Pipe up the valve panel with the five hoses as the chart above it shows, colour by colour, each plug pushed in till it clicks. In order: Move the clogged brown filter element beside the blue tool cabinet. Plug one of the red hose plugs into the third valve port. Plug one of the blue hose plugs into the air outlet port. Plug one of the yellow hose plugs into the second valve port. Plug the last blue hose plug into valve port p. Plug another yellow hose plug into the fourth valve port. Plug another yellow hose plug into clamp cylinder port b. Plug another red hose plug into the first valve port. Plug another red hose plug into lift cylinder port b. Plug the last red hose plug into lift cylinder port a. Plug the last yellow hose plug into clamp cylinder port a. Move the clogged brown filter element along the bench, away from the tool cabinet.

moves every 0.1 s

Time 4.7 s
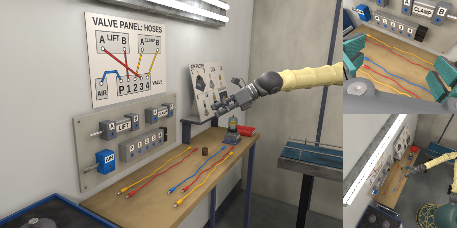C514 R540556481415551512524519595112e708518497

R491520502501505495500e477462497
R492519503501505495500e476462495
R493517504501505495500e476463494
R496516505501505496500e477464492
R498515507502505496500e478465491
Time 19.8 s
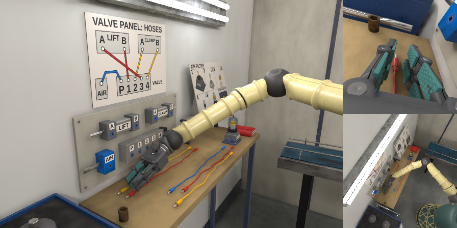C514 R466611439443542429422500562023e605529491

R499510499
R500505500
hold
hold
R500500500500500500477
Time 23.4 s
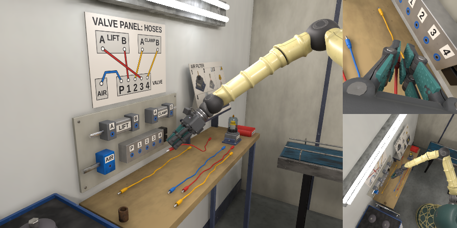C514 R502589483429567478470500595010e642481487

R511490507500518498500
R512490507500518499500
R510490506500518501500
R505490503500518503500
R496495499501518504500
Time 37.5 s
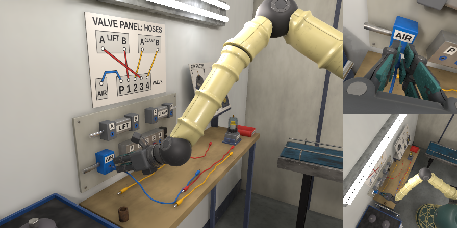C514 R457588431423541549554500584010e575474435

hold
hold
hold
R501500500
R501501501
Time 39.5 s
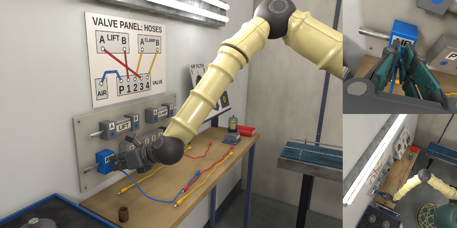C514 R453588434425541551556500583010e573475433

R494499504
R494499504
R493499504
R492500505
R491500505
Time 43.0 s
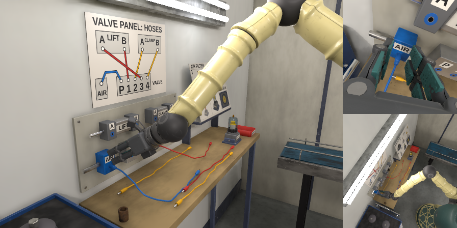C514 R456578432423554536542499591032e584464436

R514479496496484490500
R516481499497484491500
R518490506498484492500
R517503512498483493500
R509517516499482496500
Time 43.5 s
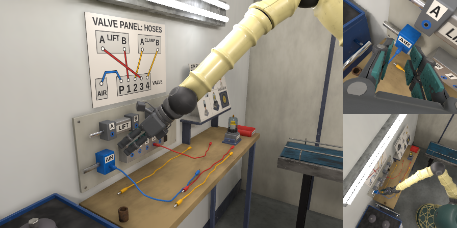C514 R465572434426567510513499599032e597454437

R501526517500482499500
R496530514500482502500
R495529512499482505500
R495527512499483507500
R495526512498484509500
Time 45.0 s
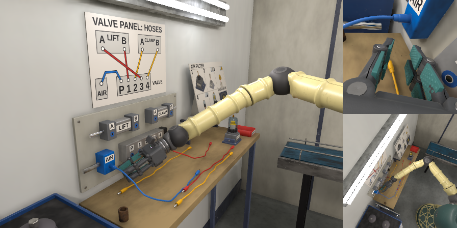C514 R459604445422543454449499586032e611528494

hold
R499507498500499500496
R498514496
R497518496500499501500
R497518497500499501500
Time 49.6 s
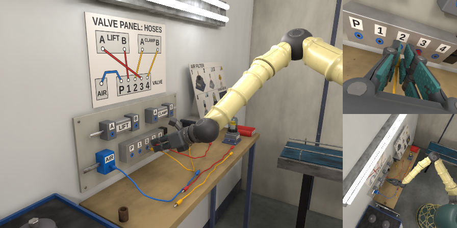C514 R484588473424542550555500584010e617492484

hold
hold
R499500499
R498500500501501500500
R497499500501504501500
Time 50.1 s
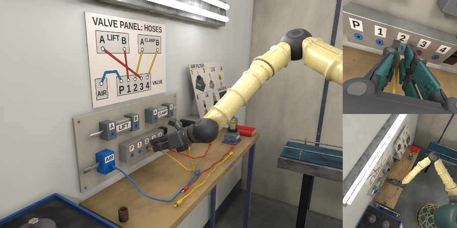C514 R484588473424541550555500583010e616492484

R496499501501506501500e488498493
R496500502e491498494
R496500502500501500500e496499498
R497499503
R495499502
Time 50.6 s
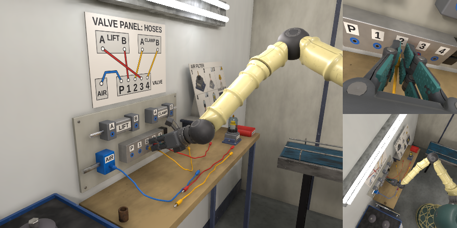C514 R482588474426541554559500581010e612491482

R494500502
R494500502
R495500502
R494500503
R493500504
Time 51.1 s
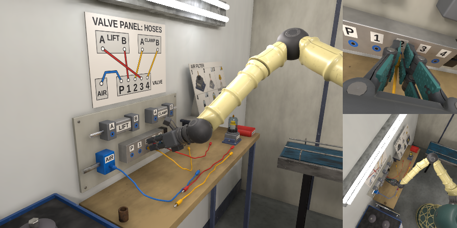C514 R480588475427541554560500580009e611492482

R492500505
R492500505
R492499504
hold
hold
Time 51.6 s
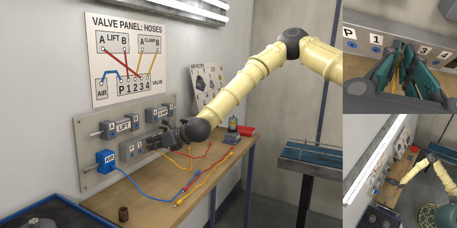C514 R479588476427542554560500580009e611492481

R495499503
R497500501
R499500500
R501499499
R501499499
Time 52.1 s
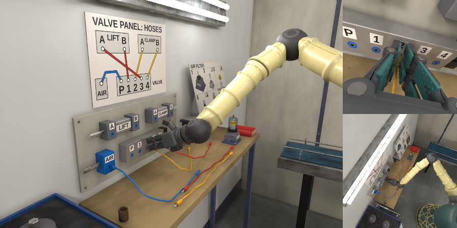C514 R479588476427541554559500580009e611492482

R501499499
hold
R501499499
R501499499500500500514
hold
R500499500
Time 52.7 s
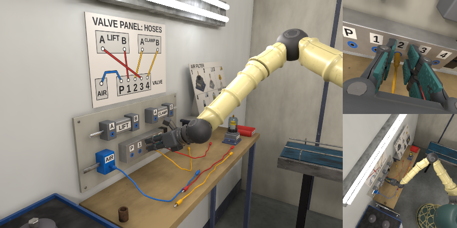C514 R480588476426540554559500581024e611492482

hold
hold
R499500499
hold
hold
hold
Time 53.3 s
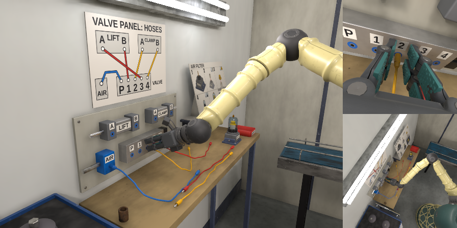C514 R479588476426541554559500580024e611492482

R504494497499502499500
R508489495498505497500
R511485493496509495500
R513486493494513493508e495475482
R516488494493515492500
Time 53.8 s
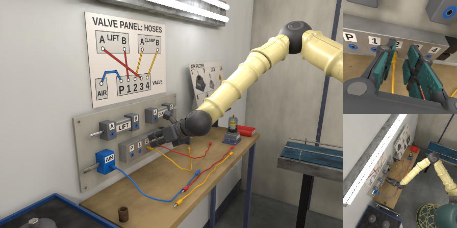C514 R484582474436548560569501572024e611484477

R518490495492516492500
R521494495492517493500
R522497496492518494500
R522501496493518495500
R524503497494518496500
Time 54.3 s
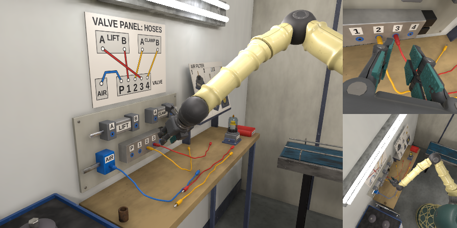C514 R495580472463563568588501547032e610478472

R526506498496519497500
R526509499498519498500
R525512499500519499500
R524514500502520500500
R523515500504520500500
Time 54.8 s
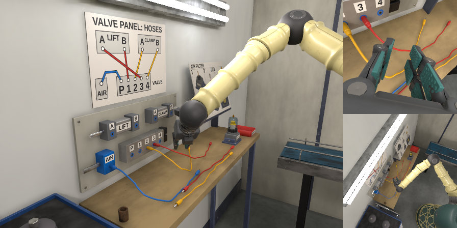C514 R509585471489566575599501514032e606478470

R521517500505519500500
R519518499507518499500
R517519499509518498500
R514520499510518498500
R511520499510517497500
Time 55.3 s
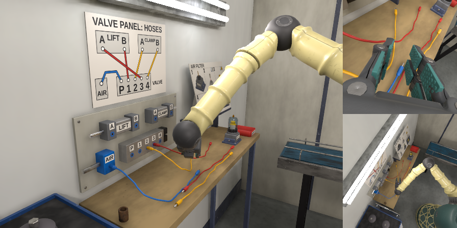C514 R519594471516555582598500480032e592484464

R509521500509516497500
R506521500509514497500
R503517499507510497500e474517485
R501513499505507497500e479509484
R501506499
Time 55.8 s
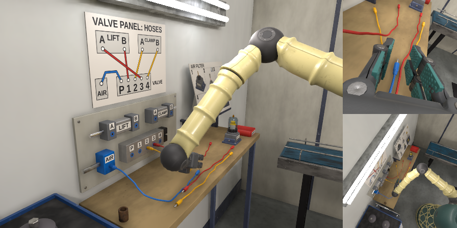C514 R521604472536543583591500460032e578494456

R500501500501501500500
hold
hold
R502507501499500500490
R504513502499501499500
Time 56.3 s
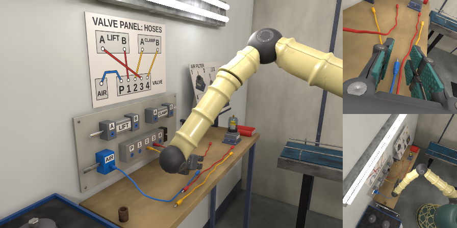C514 R522606472538542582591500458028e577494456

R504517502499501499500
R502516501
R499510502
R495505502
R496505502
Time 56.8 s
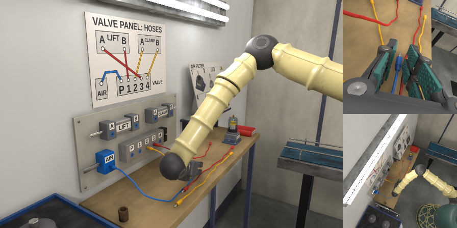C514 R522612473540542582590499457022e575499457

R498506501
R499505500500500500478
R498505500
hold
R498505501
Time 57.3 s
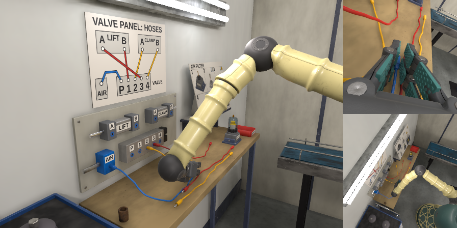C514 R522613473541541582590498456011e574500456

hold
hold
R498498501498497503500
R498491501496494504500
R498483501494491505500
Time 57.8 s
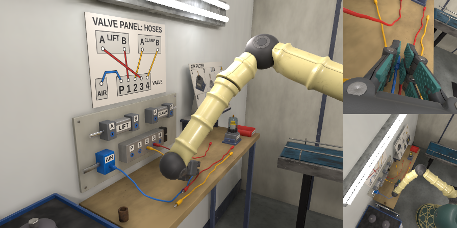C514 R521612473537543582591498459011e576497458

R498477500492488504500
R496475499491486503500
R494477498491485503500
R489478496491484503500
R487479494492484502500
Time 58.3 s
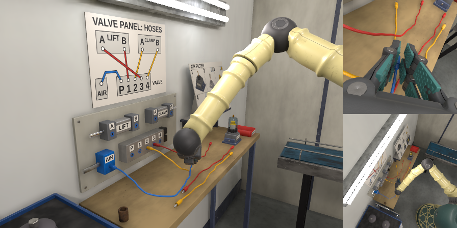C514 R518599472511559580599500486011e592484464

R484481492493484501500
R481483491493483501500
R479485490494482500500
R478487489496482500500
R476489488498482501500
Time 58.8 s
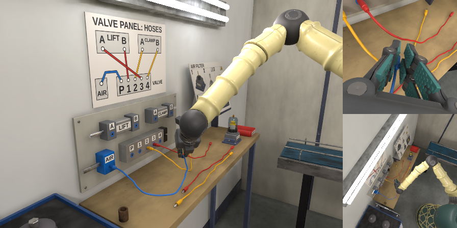C514 R507590467486567573598500519010e602478467

R475491487500482501500
R475493487502482501500
R475495487503482502500
R475496488504482503500
R474497488505482504500
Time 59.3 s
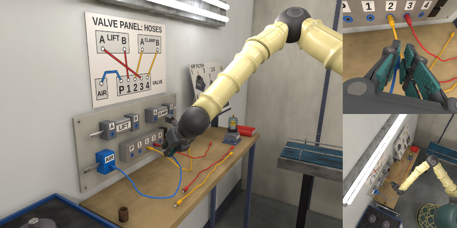C514 R494586460461564566586500550010e602477466

R475499488506483505500
R477500489507484506500
R478501490507484507500
R478502492506484507500
R478504495506485508500
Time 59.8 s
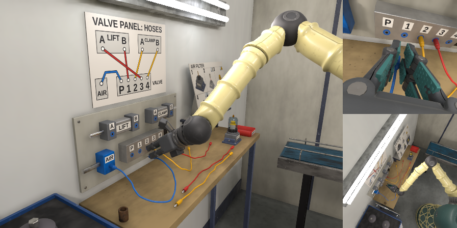C514 R481586454436552557567501574011e599480467

R478505497506486508500
R480505500504490506500
R484505503502494504500
R491503503
R498501503
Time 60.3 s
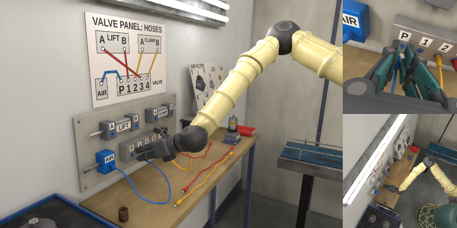C514 R472589454423542549554501584011e597487470

hold
hold
hold
R499500498
R498499499
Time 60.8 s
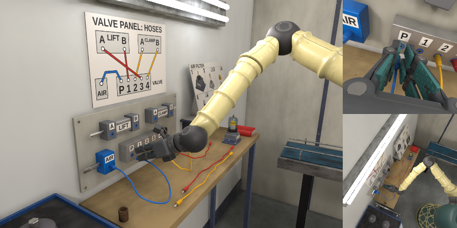C514 R472589454423542549554501584011e597487470

R498498502501501501500
R497498503501502502500
R496498503501503502500
R496498503
R496498502
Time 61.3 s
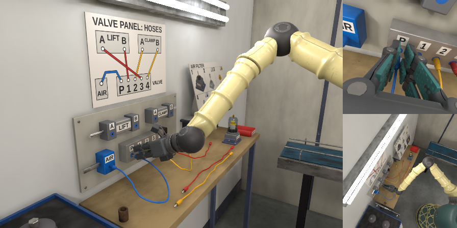C514 R470588455424540552557501582011e596488470

R496499502
R495500502
R495500502
R494500502
R494500502
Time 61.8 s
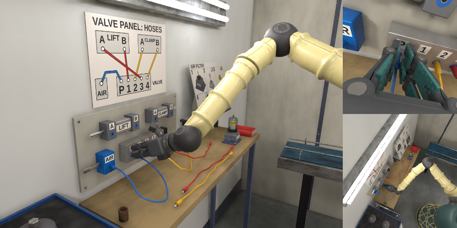C514 R468588457424540552557501582010e595488469

R494500502
R493500503
R492500504
R491500504
R491500504
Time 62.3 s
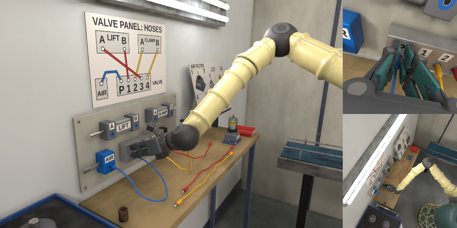C514 R466588458425541552557501582010e594489469

R492500504
hold
hold
R494500502
R496500501
R499500499
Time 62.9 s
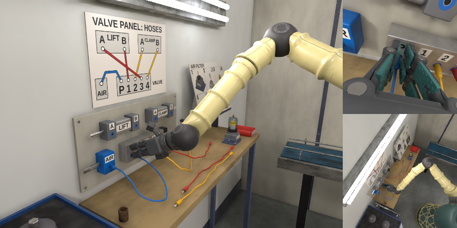C514 R466588458425541552557501582010e594489469

R501500498
R501500498
R501500498
hold
hold
R500500499500500500515
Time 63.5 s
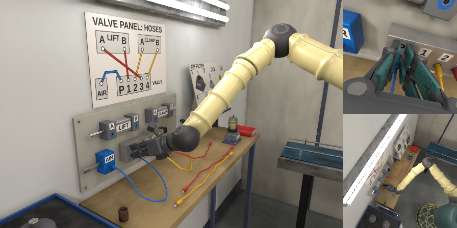C514 R466588458424539552557501582011e594489469

R500500499500500500513
hold
R500500500
hold
hold
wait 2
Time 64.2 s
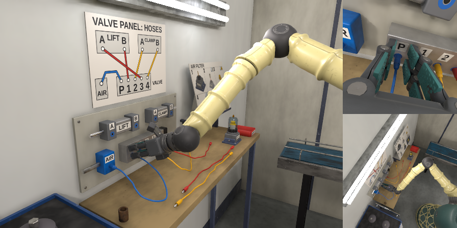C514 R466588458424539552557501582024e594489469

R504493497499498499500e505490498
R508486494498496497500e514482499
R511480491497492494500
R513479489495488491508
R516480488495486490500
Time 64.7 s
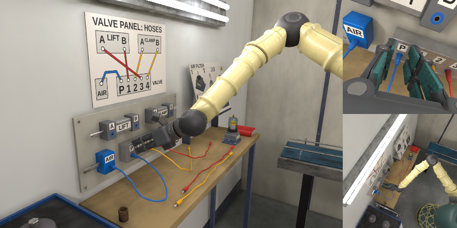C514 R472579454422550539545501589031e603480470

R518482486495485489500
R521486483496485489500e526465487
R522489481497484490500e523465483
R526495480498483491500e522471486
R528501479498483493500e520478490
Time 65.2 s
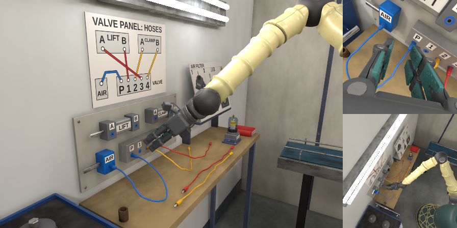C514 R485574444425565513517500599032e618464465

R529509479499482495500e520491502
R528514478500482497500e520506515
R527519480500482501500e524524531
R525523481500481504500e526540543
R523525484499482506500
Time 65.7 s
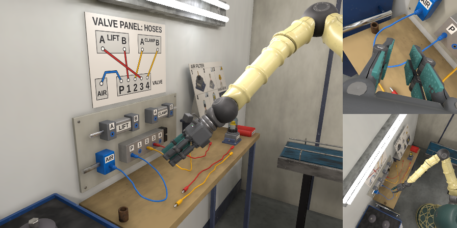C514 R500583433424564488483499599032e630471477

R520526486498483508500
R518528489497484509500
R516528492497485510500
R511525495497487510500e525571532
R508523497496488509500e524564525
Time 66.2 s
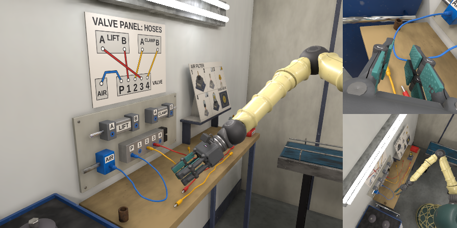C514 R508598428422550463457499590032e644507499

R505521498496490508500e520560519
R503520499497493506500e514552513
R501514500498496503500e509535508
R500506501e504518503
R500501499500499501500e504506502
